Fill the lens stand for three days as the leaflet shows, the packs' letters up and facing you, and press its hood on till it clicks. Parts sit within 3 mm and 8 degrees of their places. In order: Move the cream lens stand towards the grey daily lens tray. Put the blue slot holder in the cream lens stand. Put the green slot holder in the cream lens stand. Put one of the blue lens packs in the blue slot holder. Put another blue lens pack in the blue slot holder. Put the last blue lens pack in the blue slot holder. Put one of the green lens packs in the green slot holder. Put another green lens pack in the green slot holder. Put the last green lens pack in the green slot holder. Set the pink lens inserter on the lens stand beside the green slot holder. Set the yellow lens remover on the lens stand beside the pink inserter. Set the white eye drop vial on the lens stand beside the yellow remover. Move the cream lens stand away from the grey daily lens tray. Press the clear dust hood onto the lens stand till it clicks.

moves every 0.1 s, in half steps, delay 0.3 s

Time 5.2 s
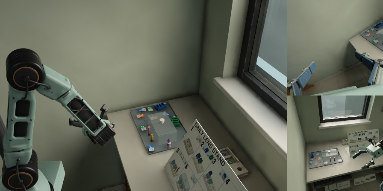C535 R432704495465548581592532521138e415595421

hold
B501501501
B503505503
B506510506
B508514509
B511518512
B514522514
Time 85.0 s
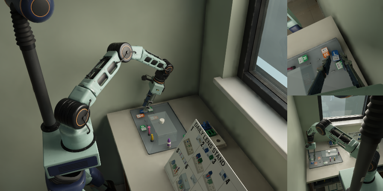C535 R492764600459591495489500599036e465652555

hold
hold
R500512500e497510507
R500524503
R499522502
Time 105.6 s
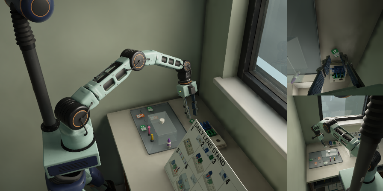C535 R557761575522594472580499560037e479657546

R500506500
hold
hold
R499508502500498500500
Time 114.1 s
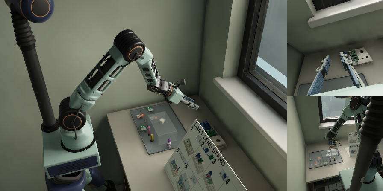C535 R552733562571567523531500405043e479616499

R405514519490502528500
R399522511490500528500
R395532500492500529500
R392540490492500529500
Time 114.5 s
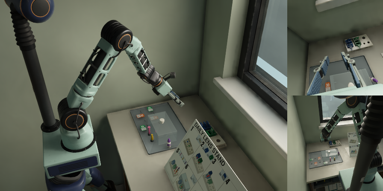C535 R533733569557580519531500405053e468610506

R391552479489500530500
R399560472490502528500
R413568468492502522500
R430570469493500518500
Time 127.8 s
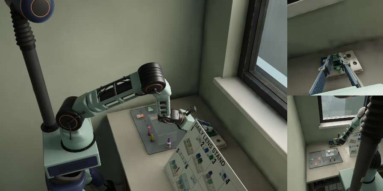C535 R571754538580554526531500405028e500641478

R500508500
R500510500
R500510500
R500510500
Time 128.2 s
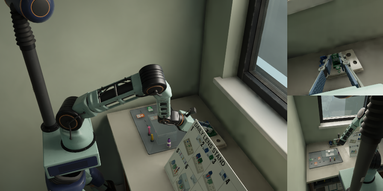C535 R571756538580554526531500405028e501643478

R500508500
R500508500
R498508499
R500510500
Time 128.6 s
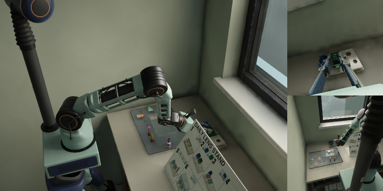C535 R571758538580554526531500405028e502645478

R500510500
R499508502
hold
R500504500500498500510
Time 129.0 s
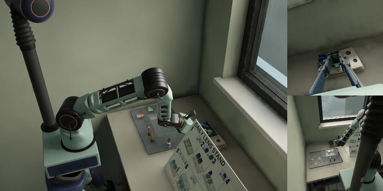C535 R571760538580554526531500405028e503646478

R500504500499498502506
hold
hold
hold
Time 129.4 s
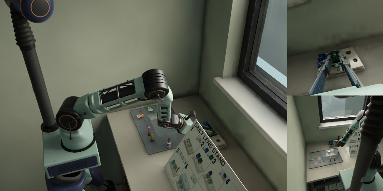C535 R571761538580554527531500405030e503648478

hold
R500490500
R499478502e491476505
R500466500e486468504
R499460502e483464499
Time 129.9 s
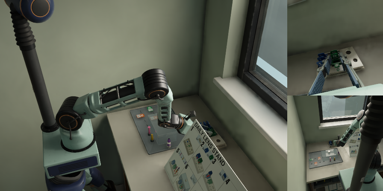C535 R571761538580554526532500405034e503647478

R492456507500496503500e477456497
R482454516499490504500
R465452534495478509500
R447458550493466515500
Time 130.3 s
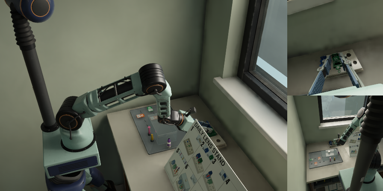C535 R570754538580554527532500405034e500641478

R434466560489458520500
R429474566486452520503
R425484571485450519500
R421490572484450520500
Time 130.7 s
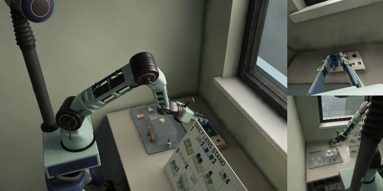C535 R563744545571561537547500412034e492628477

R419496571481450518500
R421500570480450515500
R422506571479450514500
R422512571477450512500
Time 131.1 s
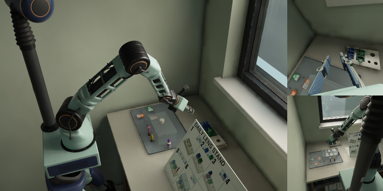C535 R546740560544575550575499434037e485619481

R421518570475450508500e495508573
R421522570475450506500
R422530568475452503500
R423538566476452501500
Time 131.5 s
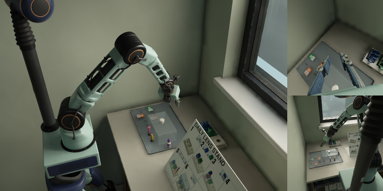C535 R528742576517586548595500468037e482617494

R433546561478456498500
R443552552481462498500
R457554537487474497500
R470552525491482498500
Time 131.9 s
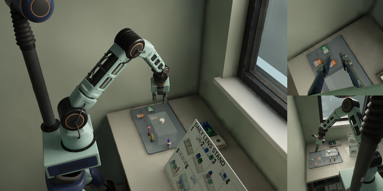C535 R510748591499594533600499505037e480622513

R484542513497490497500
R494530508
R499518502500500500500
hold
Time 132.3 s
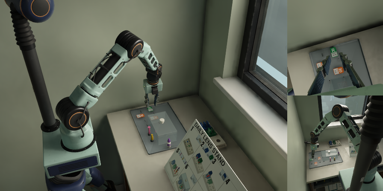C535 R500760600494598521596500527037e479631528

hold
hold
R498512499
R498524499
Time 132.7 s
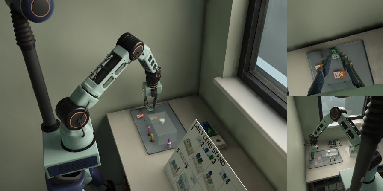C535 R500764601494598521596500529037e479633530

R499522502500498500500
R500512503
R500506500
hold
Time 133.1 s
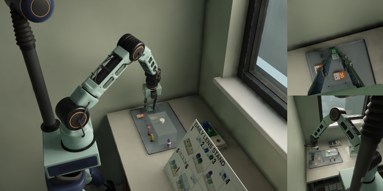C535 R499768601494598520596500529037e480635531

hold
R500500500500500500486
hold
hold
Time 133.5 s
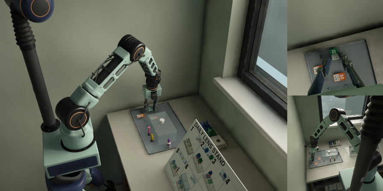C535 R499769601494598521595499530037e480636532

hold
hold
hold
R500486500e500492490
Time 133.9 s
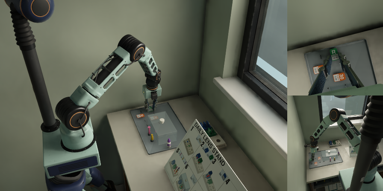C535 R499769601494598521595499530028e480636531

R500470500e497482485
R504456498e494474482
R509450495
R524438486500496500500
R544430477500492500500
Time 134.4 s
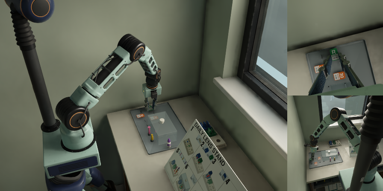C535 R499766601494598521595499530028e480634530

R569434466499488502500
R586446457500486503500
R597466450502484501500
R604484448500482500500
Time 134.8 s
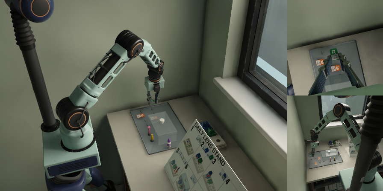C535 R505752598494598521595499532028e479627523

R605500446500482500500e549546465
R603516449500482500500e549558471
R599532451500484497500e546566481
R592546453500486497500
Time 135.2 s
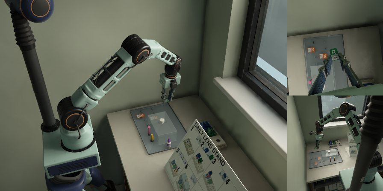C535 R526743587491598520590499544028e487630513

R580558459498488499500
R563566466500490500500
R542566480501494498500
R524560489500496497500
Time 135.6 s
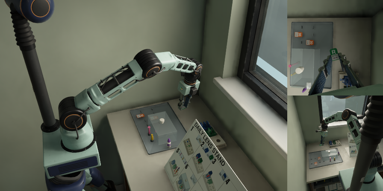C535 R548750576489598518583499555028e498645509

R511546496
R506534499
R503522500
R500514500501500498500
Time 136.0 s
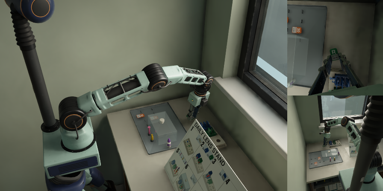C535 R558763571487598517580500560028e503661510

R500506500
R500502500500500500510
R500500500500500500507
hold
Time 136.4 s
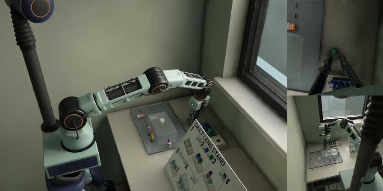C535 R559769571488598517580499560028e504664510

hold
hold
hold
R500488500
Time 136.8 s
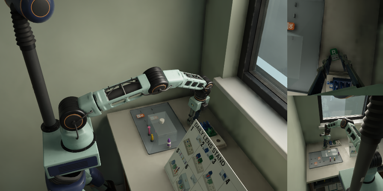C535 R559769571488598517580499560035e504664510

R499478502498500499500
R496480505489500494500
R494488508480500486500
R489492514468500476500
R487496516457500470500
